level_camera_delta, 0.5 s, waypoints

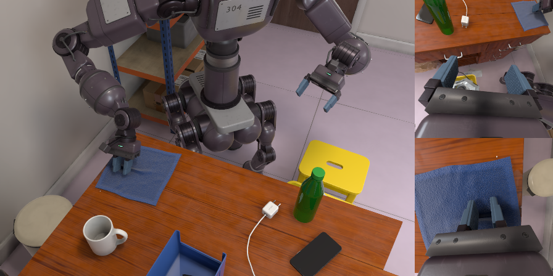R -285 977 764, -17 84 -52, -95 0 31, 26. L 341 780 892, -59 58 -56, -71 -3 71, 94. Camera 1760, 0 73 68, 100 0 0

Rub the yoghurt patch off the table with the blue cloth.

R459502438501500500501 L500500500
